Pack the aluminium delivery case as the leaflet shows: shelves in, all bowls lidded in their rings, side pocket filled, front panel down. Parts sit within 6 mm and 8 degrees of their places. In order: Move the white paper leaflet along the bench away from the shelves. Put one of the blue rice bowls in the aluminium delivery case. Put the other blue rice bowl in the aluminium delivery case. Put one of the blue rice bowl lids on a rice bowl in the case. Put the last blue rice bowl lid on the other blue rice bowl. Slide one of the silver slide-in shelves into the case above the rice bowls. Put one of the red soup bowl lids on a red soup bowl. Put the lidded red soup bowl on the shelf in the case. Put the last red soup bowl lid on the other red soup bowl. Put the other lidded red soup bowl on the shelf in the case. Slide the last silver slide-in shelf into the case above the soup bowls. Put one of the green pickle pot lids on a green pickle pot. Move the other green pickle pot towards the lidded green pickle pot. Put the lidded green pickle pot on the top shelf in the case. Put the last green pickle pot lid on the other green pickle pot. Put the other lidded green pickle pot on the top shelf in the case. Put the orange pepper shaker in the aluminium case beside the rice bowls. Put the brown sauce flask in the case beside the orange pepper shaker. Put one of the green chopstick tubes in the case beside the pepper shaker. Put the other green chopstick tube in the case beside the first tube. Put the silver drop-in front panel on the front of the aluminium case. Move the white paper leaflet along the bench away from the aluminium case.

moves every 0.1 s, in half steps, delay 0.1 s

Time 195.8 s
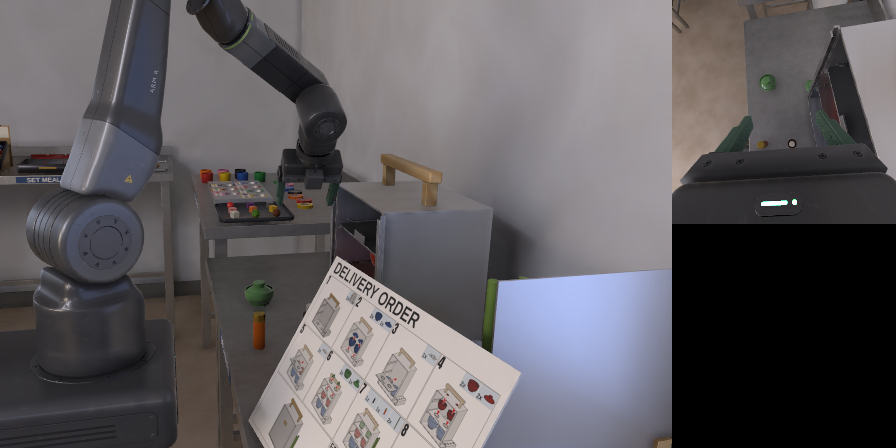C514 R486558545486580559598502521092e438448469

R570436445496506499500
R574438446494506500500
R579442449494506500500
R583446450494506498500
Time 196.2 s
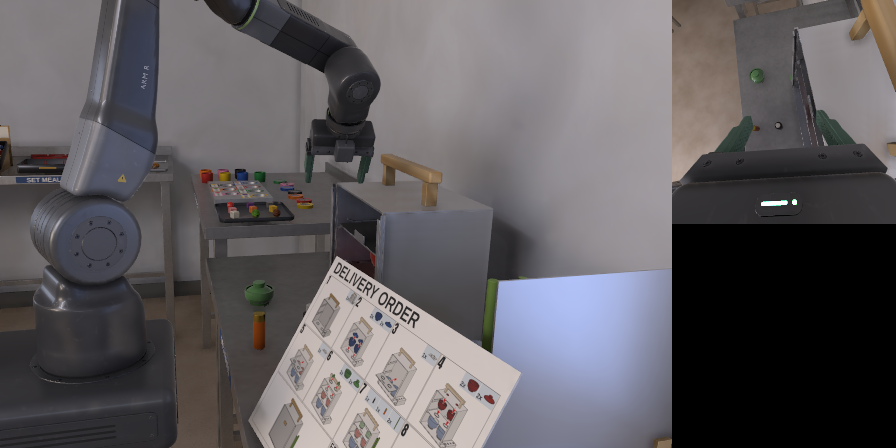C514 R501544533489582557599502516092e437447462

R586452453494506498500
R589458456496506499500
R595464459496506499500
R598472460494506500500
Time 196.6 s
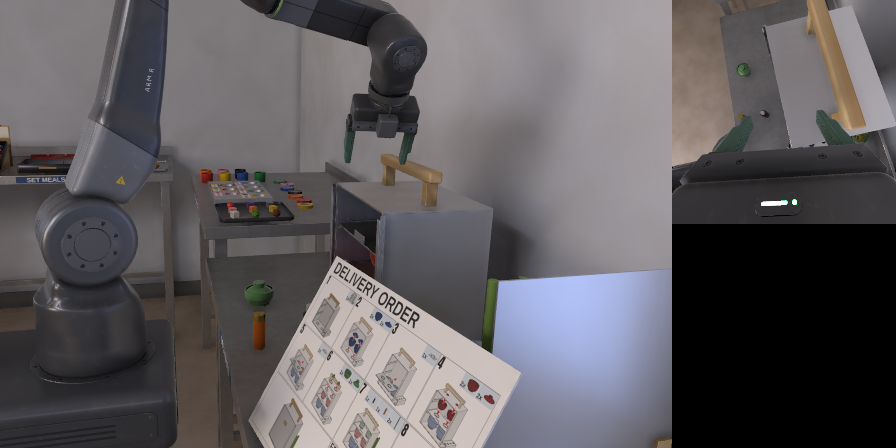C514 R520534522492584554599502512092e443448461

R601482465494506500500
R603494470494508498500
R603508475494508498500
R603522477494506498500
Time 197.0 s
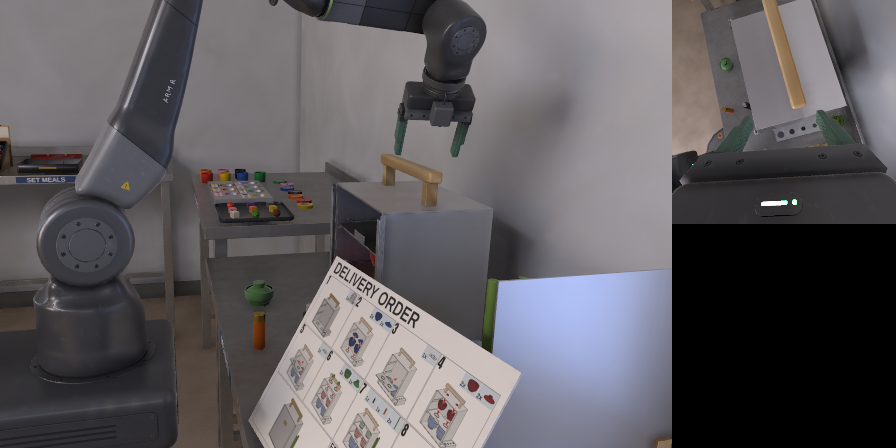C514 R543530515495586551600502507092e458454463

R598538483494506498500
R592550488494508498500
R585562491
R577574495497506497500
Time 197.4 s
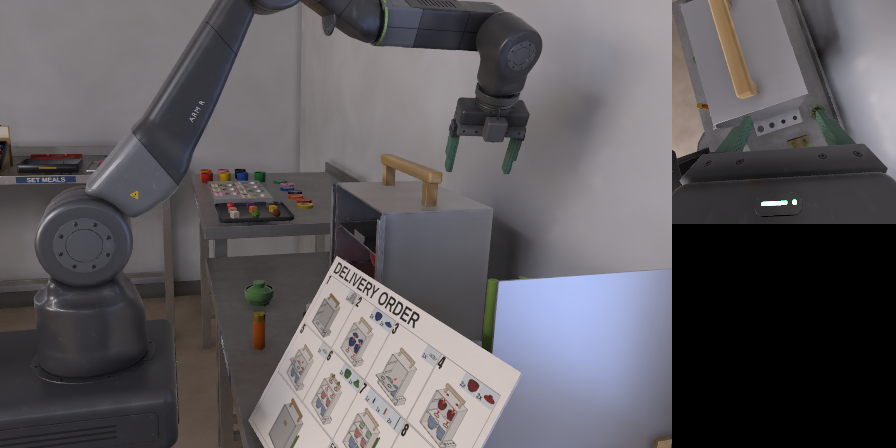C514 R565537511498588547600502502092e476465467

R569584498496506499500
R559588501496506499500
R551594502496504499500
R544596504497504497500
